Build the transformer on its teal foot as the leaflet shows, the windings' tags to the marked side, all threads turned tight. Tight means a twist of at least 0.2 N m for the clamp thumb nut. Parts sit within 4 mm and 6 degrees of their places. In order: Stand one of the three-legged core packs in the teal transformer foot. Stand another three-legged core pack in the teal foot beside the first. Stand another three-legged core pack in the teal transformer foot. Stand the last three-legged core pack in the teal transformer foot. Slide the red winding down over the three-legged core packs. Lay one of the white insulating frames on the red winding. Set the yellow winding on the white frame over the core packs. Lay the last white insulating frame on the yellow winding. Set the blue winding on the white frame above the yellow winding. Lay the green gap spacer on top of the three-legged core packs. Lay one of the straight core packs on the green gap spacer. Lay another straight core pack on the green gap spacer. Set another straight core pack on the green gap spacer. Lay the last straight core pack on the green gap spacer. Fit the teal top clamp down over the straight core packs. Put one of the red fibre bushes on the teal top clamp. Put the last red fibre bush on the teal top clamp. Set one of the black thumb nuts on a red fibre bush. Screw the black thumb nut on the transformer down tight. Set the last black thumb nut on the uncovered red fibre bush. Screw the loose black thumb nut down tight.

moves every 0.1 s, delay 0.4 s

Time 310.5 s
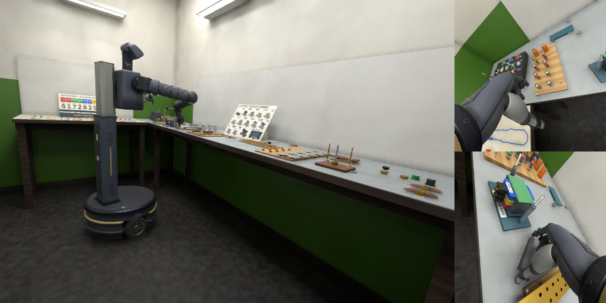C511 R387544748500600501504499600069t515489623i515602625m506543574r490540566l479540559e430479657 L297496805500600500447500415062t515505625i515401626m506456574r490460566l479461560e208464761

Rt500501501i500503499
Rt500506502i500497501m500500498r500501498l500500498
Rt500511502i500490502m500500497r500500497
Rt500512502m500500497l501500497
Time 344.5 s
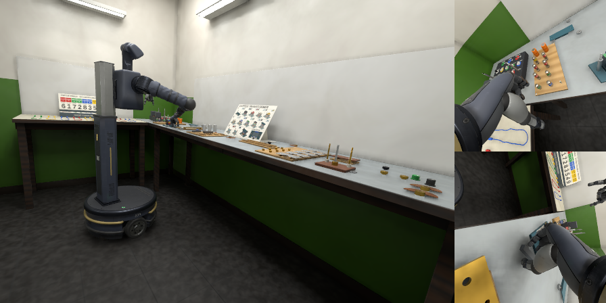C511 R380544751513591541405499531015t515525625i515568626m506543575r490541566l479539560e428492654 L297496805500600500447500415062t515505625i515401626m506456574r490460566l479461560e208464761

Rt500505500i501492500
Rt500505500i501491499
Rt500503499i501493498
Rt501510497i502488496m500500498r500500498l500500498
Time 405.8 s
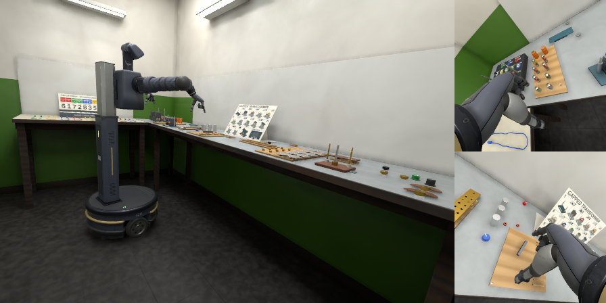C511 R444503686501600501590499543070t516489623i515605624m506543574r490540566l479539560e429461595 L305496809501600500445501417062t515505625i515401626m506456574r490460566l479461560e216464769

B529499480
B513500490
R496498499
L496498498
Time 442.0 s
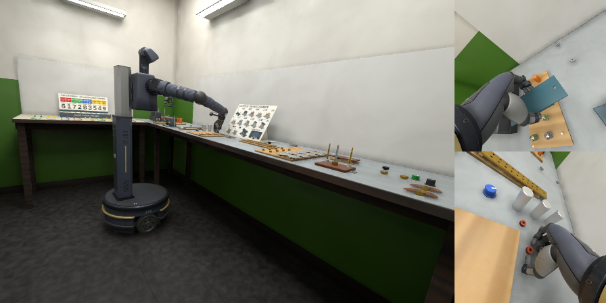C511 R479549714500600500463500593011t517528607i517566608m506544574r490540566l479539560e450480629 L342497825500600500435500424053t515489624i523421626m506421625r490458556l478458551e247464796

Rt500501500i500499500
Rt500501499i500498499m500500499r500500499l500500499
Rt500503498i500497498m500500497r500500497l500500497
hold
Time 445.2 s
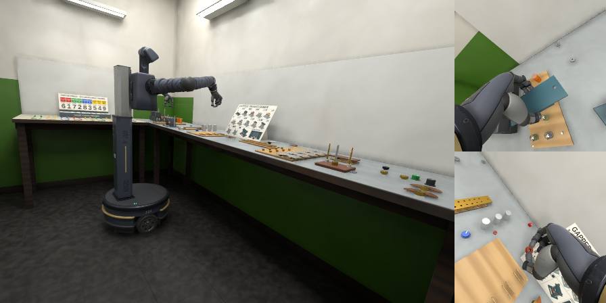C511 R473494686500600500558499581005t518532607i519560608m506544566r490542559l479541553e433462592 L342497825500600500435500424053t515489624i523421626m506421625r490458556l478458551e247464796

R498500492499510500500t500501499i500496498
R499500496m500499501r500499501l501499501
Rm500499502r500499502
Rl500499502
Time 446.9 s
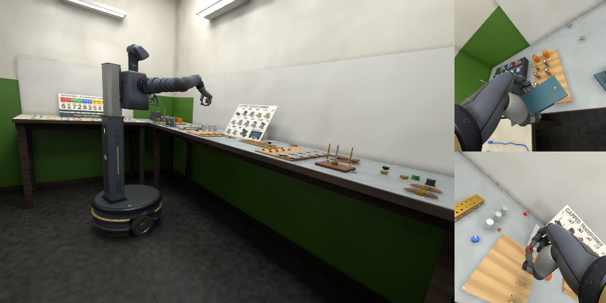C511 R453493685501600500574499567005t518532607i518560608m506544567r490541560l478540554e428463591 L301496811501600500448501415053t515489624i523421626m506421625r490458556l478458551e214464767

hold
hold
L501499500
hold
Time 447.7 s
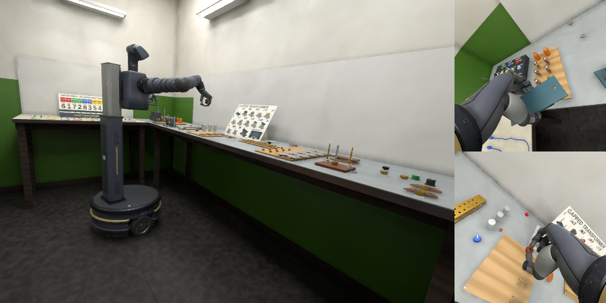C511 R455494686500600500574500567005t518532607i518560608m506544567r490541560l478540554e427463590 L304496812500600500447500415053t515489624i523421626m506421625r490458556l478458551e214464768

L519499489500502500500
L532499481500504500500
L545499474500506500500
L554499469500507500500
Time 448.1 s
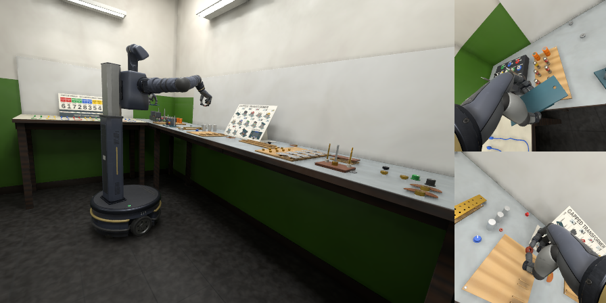C511 R455494685500600500574500567005t518532607i518560608m506544567r490541560l478540554e427463590 L305496811500600500447500415053t515489624i523421626m506421625r490458556l478458551e215465769

L559498467500507500500
L561499465500507500500e567515531
L560502466500507500500e566512525
L557510467500507500500e564513517
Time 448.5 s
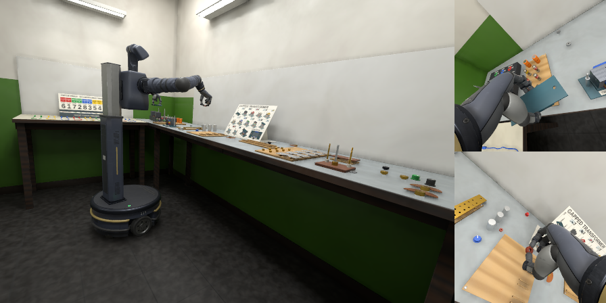C511 R455494685500600500574500567005t518532607i518560608m506544567r490541560l478540554e427463590 L326496799500600500440500420053t515489624i523421626m506421625r490458556l478458551e230472781

L549521470500506500500e553516509
L535532479500504499500
L519537488500503499500
L507530495
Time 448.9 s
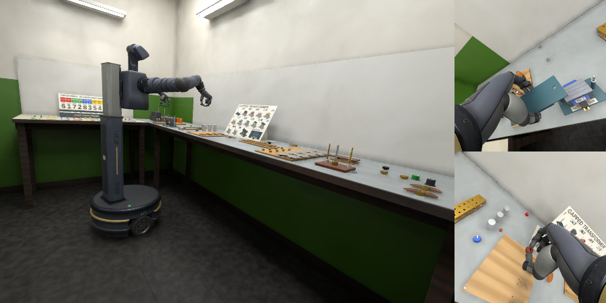C511 R455494685500600500574500567005t518532607i518560608m506544567r490541560l478540554e427464590 L348498786500600500433500426053t515489624i523421626m506421625r490458556l478458551e259479791

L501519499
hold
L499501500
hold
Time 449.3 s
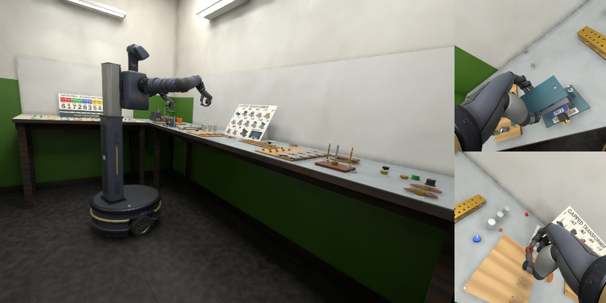C511 R455494685500600500574500567005t518532607i518560608m506544567r490541560l478540554e427463590 L358512780500600500429500429053t515489624i523421626m506421625r490458556l478458551e268486791

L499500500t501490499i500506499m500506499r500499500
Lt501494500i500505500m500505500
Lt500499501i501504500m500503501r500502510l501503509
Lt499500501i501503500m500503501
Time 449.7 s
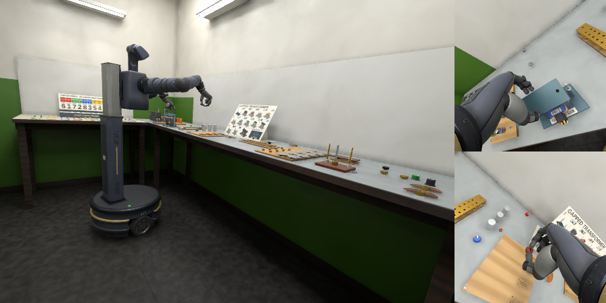C511 R455494685500600500574500567005t518532607i518560608m506544567r490541560l478540554e427463590 L358514780501600500429500429039t515480623i523425625m506425624r490458556l478458551e267487791

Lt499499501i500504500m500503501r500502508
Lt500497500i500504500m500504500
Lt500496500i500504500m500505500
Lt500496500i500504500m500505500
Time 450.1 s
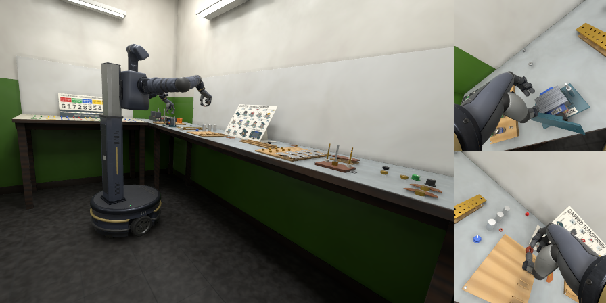C511 R455494685500600500574500567005t518532607i518560608m506544567r490541560l478540554e427463590 L358514780501600500429500429031t515476624i524430625m506429625r490460564l479461557e267487791

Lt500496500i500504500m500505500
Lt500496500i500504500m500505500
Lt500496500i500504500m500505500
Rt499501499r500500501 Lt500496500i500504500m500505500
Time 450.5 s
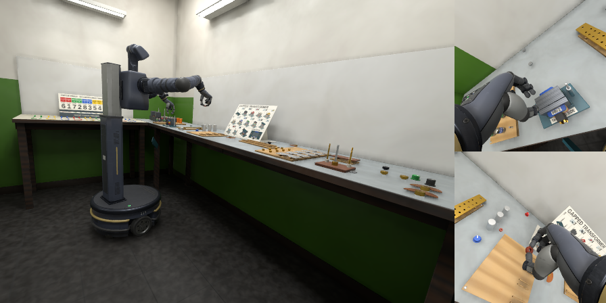C511 R455494685500600500574500567005t518532607i518560608m506544567r490541560l478540554e427463590 L358514780501600500429500429022t515472624i524435625m506435625r490460566l479461560e267487791

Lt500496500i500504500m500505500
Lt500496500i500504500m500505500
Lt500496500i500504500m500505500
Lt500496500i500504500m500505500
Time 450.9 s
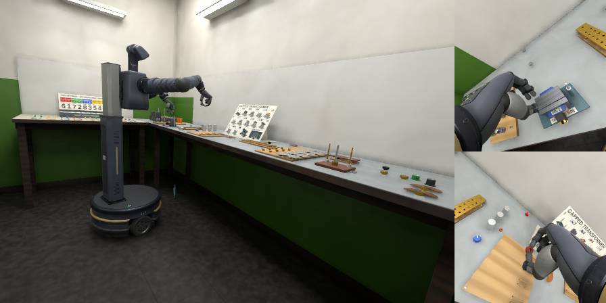C511 R455494685500600500574500567005t518532607i518560608m506544567r490541560l478540554e427463590 L358514780501600500429500429011t515467624i524441625m506442625r490460566l479461560e267487791

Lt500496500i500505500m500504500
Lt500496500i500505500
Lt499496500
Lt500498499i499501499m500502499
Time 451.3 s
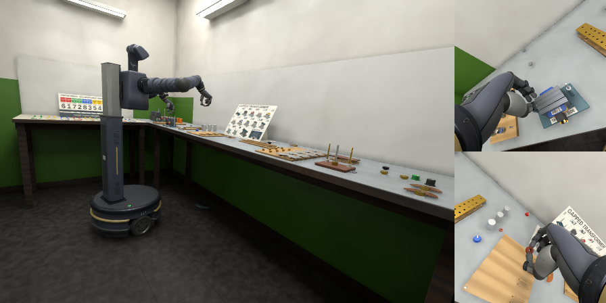C511 R455494685500600500574500567005t517532607i518560608m506544567r490541561l478540555e427463590 L358514780501600500429500429002t515463624i524445625m506447625r490460566l479461560e267487791

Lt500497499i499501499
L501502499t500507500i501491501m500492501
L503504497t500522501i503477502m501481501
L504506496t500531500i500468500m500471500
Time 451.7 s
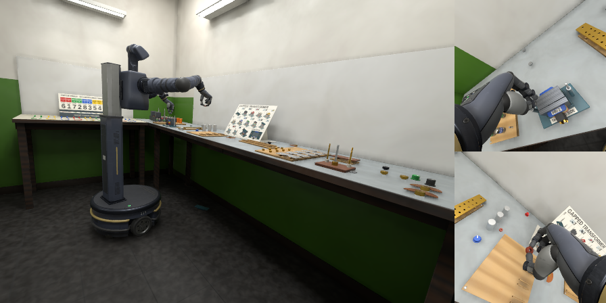C511 R455494685500600500574500567005t517532607i518560608m506544567r490541561l478540555e427463590 L358514780501600500429500429000t515460624i523449625m506450625r490460566l479461560e267487791

L503507496t500525500i500475499m500475499
L503507497i498486499m499483499
L503506496
L504506496501500500500
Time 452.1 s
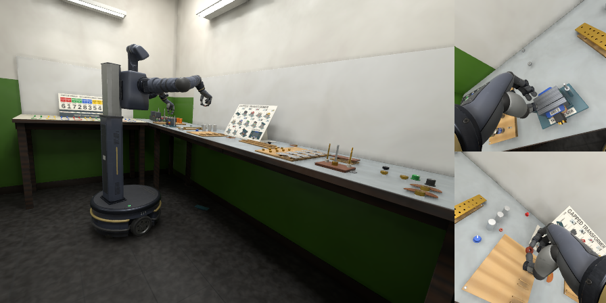C511 R455494685500600500574500567005t517532607i518560608m506544567r490541561l478540555e427463590 L359516779501600500429500429043t515483625i525423626m507427626r490460566l479461560e268488790

L504507496
L504507497m500499500
L503506497
L503505497
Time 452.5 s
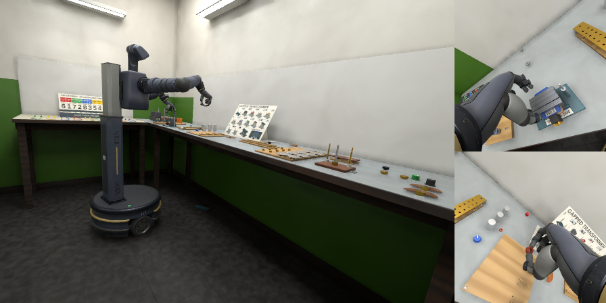C511 R455494685500600500574500567005t517532607i518560608m506544567r490541561l478540555e427463590 L361519778501600500429501429062t515491625i524415626m506415625r490460566l479461560e270490790

L502505497
L501503498
L500502499
L500506500
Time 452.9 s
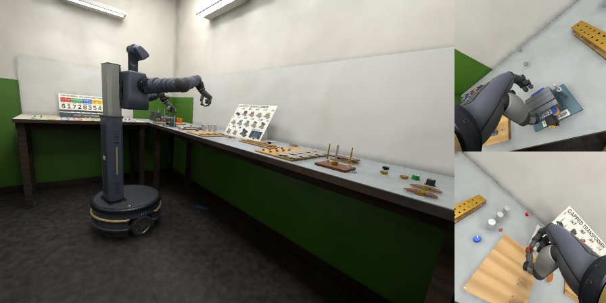C511 R455494685500600500574500567005t517532607i518560608m506544567r490541561l478540555e427463590 L362521776501600501429501429062t515492625i523415626m506415625r490460566l479461560e271492790

L500511500
L500512500
L500511500
L500507500
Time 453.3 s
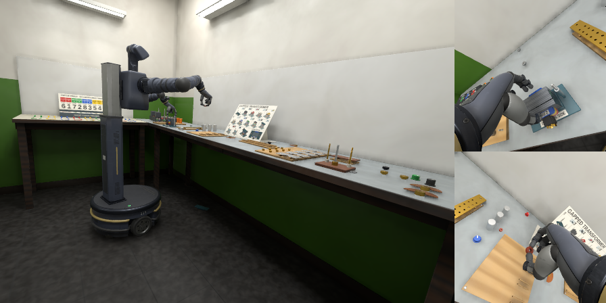C511 R455494685500600500574500567005t517532607i518560608m506544567r490541561l478540555e427463590 L363523776501600501429501429062t515492625i523415626m506415625r490460566l479461560e272493789

hold
hold
Lt500496500i500503500m500505500
Li500509500
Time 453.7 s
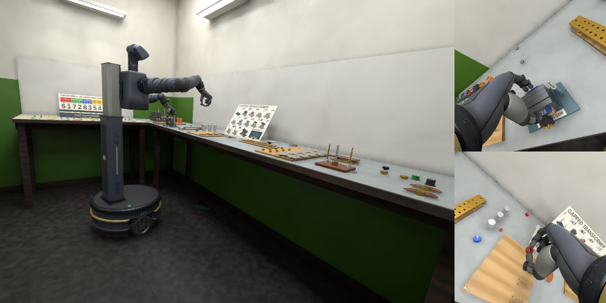C511 R455494685500600500574500567005t517532607i518560608m506544567r490541561l478540555e427463590 L363528776501600501429501429062t515492625i523415626m506415625r490460566l479461560e271495788

Lt500496500i500503500m500505500
Lt500496500i500504500m500505500
Li500503500
Lt500496500
Lt500498500i500501500
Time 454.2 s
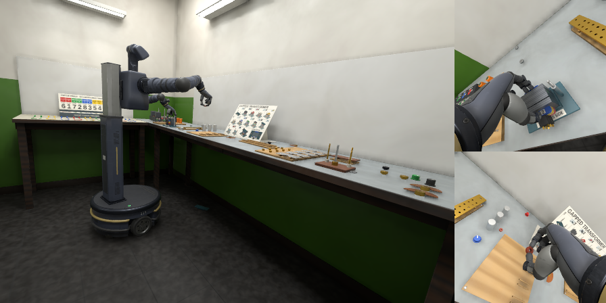C511 R455494685500600500574500567005t517532607i518560608m506544567r490541561l478540555e427463590 L363528776501600501429501429053t515488625i523420626m506420625r490460566l479461560e271495788

Lt500494499i500502499m500502499r500499498l500499498
Lt500498500i500500499m501500500r500499500l500499500
Lr500500501
Ll500500501
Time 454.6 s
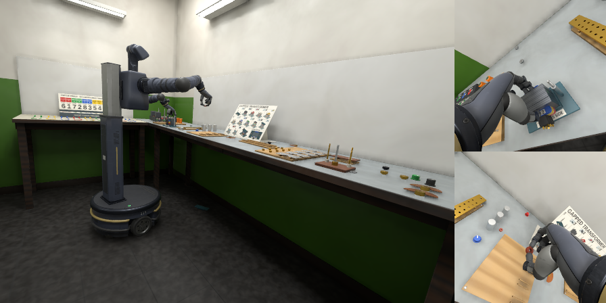C511 R455494685500600500574500567005t517532607i518560608m506544567r490541561l478540555e427463590 L363528776501600501429501429047t515485625i523423626m506423625r490460566l479461560e271495788

Lt500498499
Lm499500500
Lt499497499
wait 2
R499505499 Lt500504500i500494500m500494500
R499509499 L500499500t500505500
R499507499 L500493500t500506500
L500485500t500503500
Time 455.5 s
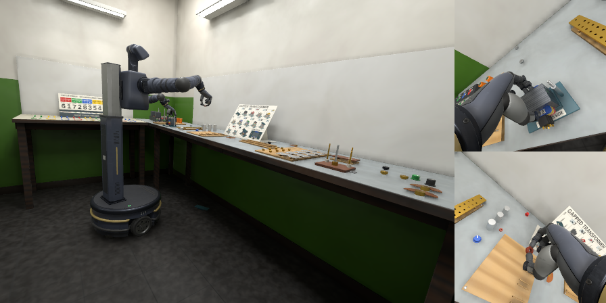C511 R455494685500600500574500567005t517532607i518560608m506544567r490541561l478540555e427463590 L363528776501600501429501429047t515484624i524423625m506423625r490460566l478461559e271495788

R500500500 L500472500
L499460501e507480507
L494450504500499500500e504474508
L486448508500498500500e496473507
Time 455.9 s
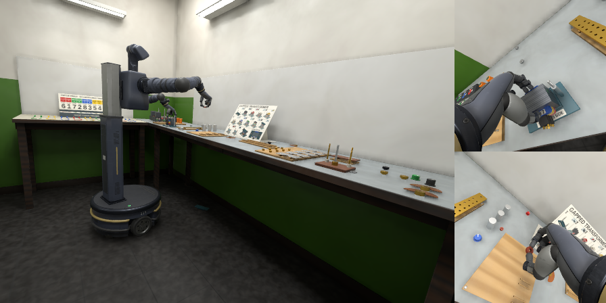C511 R454496685500600500574500567005t517532607i518560608m506544567r490541561l478540555e427464589 L363526776501600501429501429057t514489624i524417625m506417625r490460566l478461559e271493789

L472456516500497500500
L459469524500496500500
L450483530500495501500
Rt501501499i500497499 L447493533499494501500
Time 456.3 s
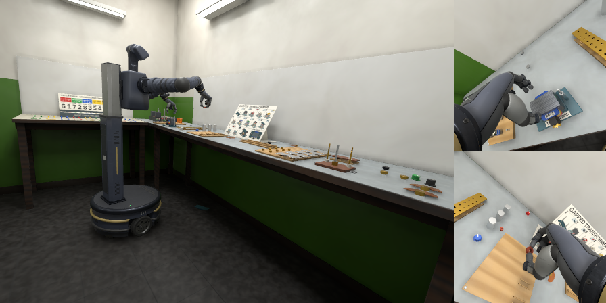C511 R455496685500600500574500567005t517532607i518560608m506544567r490541561l478540555e427464589 L360505777501600501430501428058t514490624i524417625m506417625r490460566l478461559e272484792

L446498533499494500500
L446500533500494500500
L446500533500494501500
L447500532500494501500
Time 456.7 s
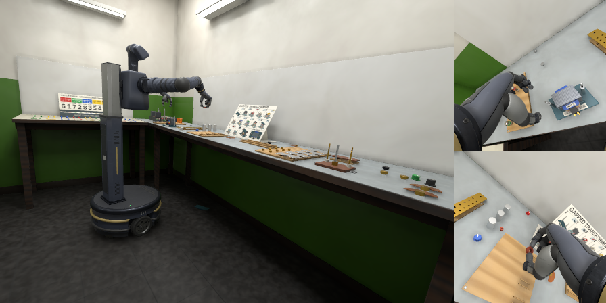C511 R454496685500600500574500567005t517532607i518560608m506544567r490541561l478540555e427464589 L343496788500600501435501424058t514490624i524417625m506417625r490460566l478461559e251478790

L452500529500495500500
L460500525500496500500
L472500518500497500500
L483500510500498500500
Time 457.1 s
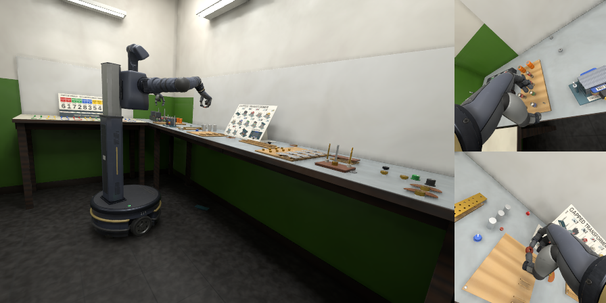C511 R454496685500600500574500567005t518532607i518560608m506544568r490541561l478540555e427464589 L317496804500600500443500418058t514490624i524417625m506417625r490460566l478461559e226471778

L492500505
hold
hold
hold
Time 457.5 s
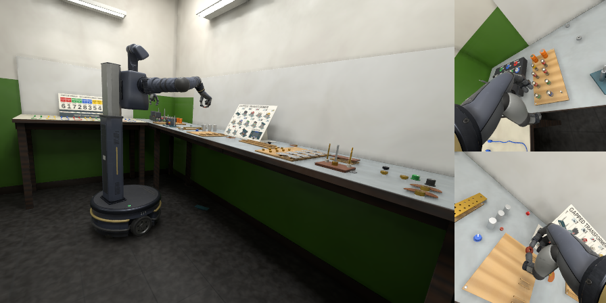C511 R454496685500600500574500567005t518532607i518560608m506544568r490541561l478540555e427464589 L304496812500600500446500416058t515490624i524417625m506417625r490460566l478461559e215464769

B496500499
B486500497
B471500493
B458501486
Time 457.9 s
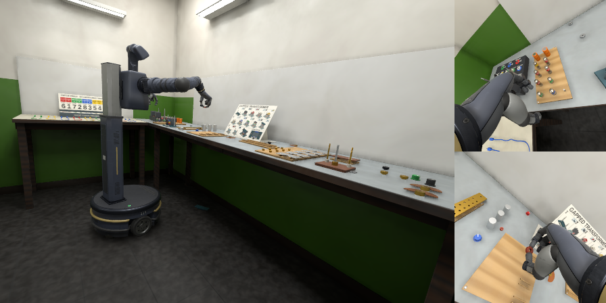C511 R454496685500600500574500567005t518532607i518560608m506544568r490541561l478540555e427464589 L304496812500600500447500415058t515490624i524417625m506417625r490460566l478461559e215464768

B448502481
B442502482
L500500499 B441502485
B446502486
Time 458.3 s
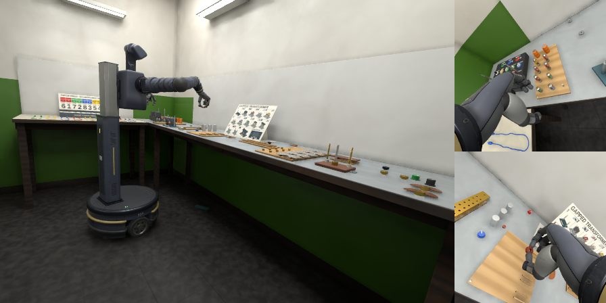C511 R448497677500600499574500567005t518532607i518560608m506544568r490541561l478540555e420464581 L297497805500600500447500415058t514490624i524417625m506417625r490460566l478461559e208464760

B455502488
B467502492
B482502496
B492501496
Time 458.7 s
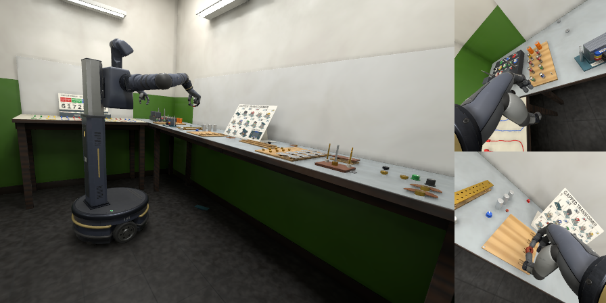C511 R430496649500600500577500563005t518532607i518560608m506544568r490541561l478540555e401464558 L286496783500600500443501418058t514490624i524417625m506417625r490460566l478461559e196464745

B492502488
B483502473
L499498497 B473502457
R497497493 L498496495 B465503447
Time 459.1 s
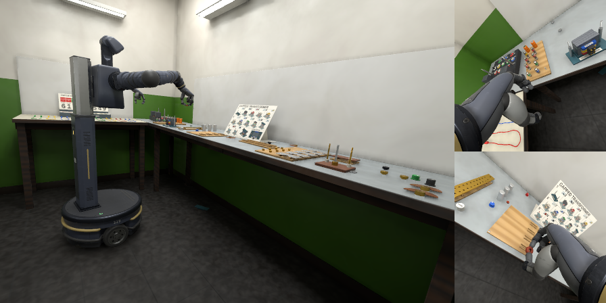C511 R426496641500600500579500562005t518532607i518560608m506544568r490541561l478540555e392464548 L284496778500600500441500419058t514490624i524417625m506417625r490460566l478461559e192464740

R498498495 L499497497 B460504437
B456504432
R500500501 B455504432
L499500500 B456504433
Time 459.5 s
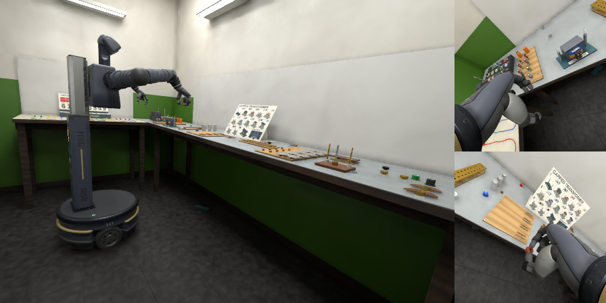C511 R419496617500600500585500552005t518532607i518560608m506544568r490541561l478540555e374464528 L295496769500600500432500427058t514490624i524417625m506417625r490460566l478461559e199464743

B459503436
B464503445
B471502456
L501502503 B480502469
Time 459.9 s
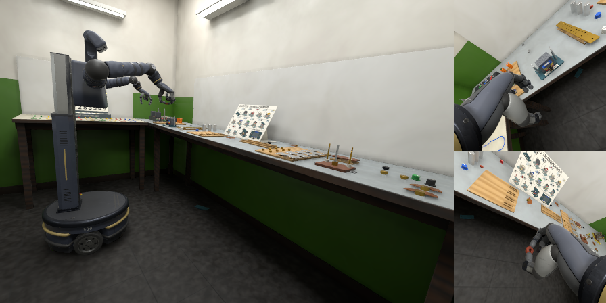C511 R399496574500600500594500533005t518532607i518560608m506544568r490541561l478540555e336464497 L310496750500600500418500443058t514490624i524417625m506417625r490460566l478461559e211464745

R502501503 B489501485
R502501504 L500502502
R502501503
hold
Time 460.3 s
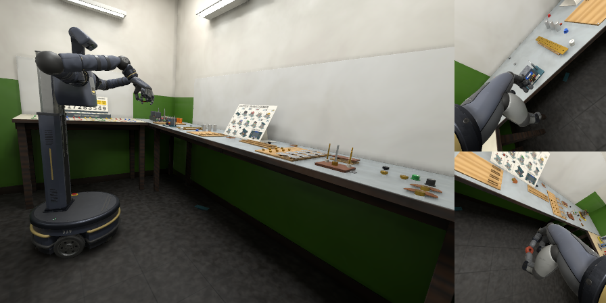C511 R380496548500600500598500519005t518532607i518560608m506544568r490541561l478540555e307464481 L317496735501600500411501455058t515490624i524417625m506417625r490460566l478461559e218464744

hold
hold
hold
hold
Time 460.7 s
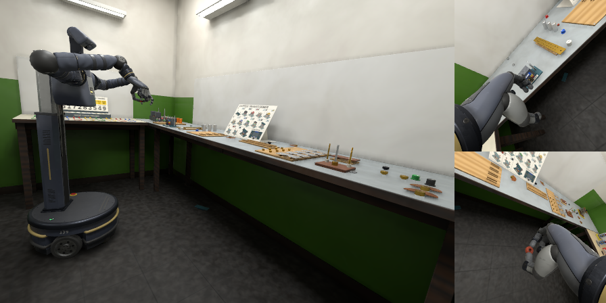C511 R379496549500600500598500519005t518532607i518560608m506544568r490541561l478540555e306464481 L316496735500600500411500455058t514490624i524417625m506417625r490460566l478461559e217464744

hold
hold
L500499500
R500501500 L500501500 B500500500
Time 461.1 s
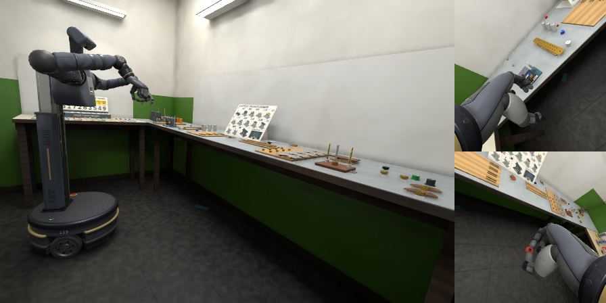C511 R379496548500600500598500518005t518532607i518560608m506544568r490541561l478540555e306464481 L317496735500600500410500456058t514490624i524417625m506417625r490460566l478461559e218464744

R500504500e500504500 L500504500e500504500
R500508500e500508500 L500508500e500508500
R500511500e500512500 L500511500e500512500
R500515500e500516500 L500515500e500516500
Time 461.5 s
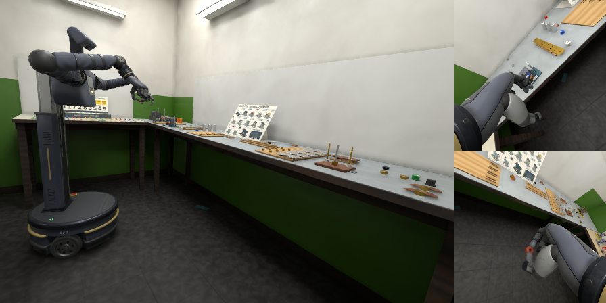C511 R379496548500600500598500518005t518532607i518560608m506544568r490541561l478540555e305464481 L317496735500600500410500456058t515490624i524417625m506417625r490460566l478461559e218464744

R500519500t499501500i501496498e500520500 L500519500e500520500
R500523500e500522500 L500523500e499521500
R500526500e499522500 L500526500e499521500
R500524500e499521500 L500525500e499521500
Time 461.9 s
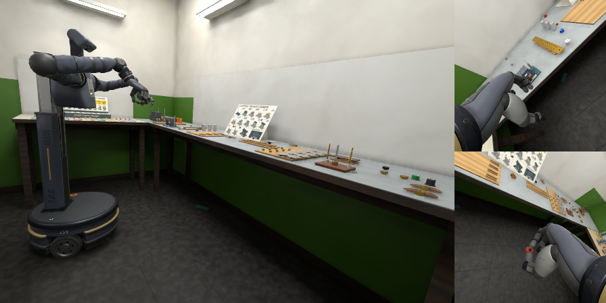C511 R379501548500600500598500518005t518532607i518560608m506544568r490541561l478540555e305468481 L317501735500600500410500456058t514490624i524417625m506417625r490460566l478461559e218469744

R500523500e500521500 L499523500e499520500
R500521500e500521500 L499521500e499520500
R500520500e500521500 L500520500e500521500
R499521500e500521500 L500521500e501521500
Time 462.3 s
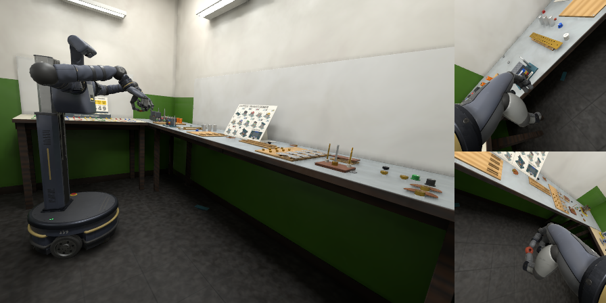C511 R379512548500600500598500518005t517531607i518559608m506544568r490541561l478540555e305478480 L317512735500600500410500456058t514490624i524417625m506417625r490460566l478461559e217478744

R500520500e500521500 L500520500e501521500
R500520500e500521500 L500520500e500521500
R500520500e500521500 L500520500e500521500
R500521500e500521500 L500521500e500521500
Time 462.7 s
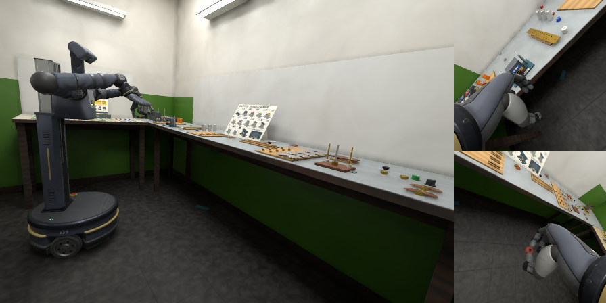C511 R379521548500600500598500518005t517531607i518559608m506544568r490541561l478540555e305487480 L317521735500600500410500456058t514490624i524417625m506417625r490460566l478461559e217487744

R500520500e500521500 L500521500e500521500
R500521500e500521500 L500522500e500521500
R500521500t501501498e500521500 L500521500e500521500
R500520500e500521500 L500519500e500521500
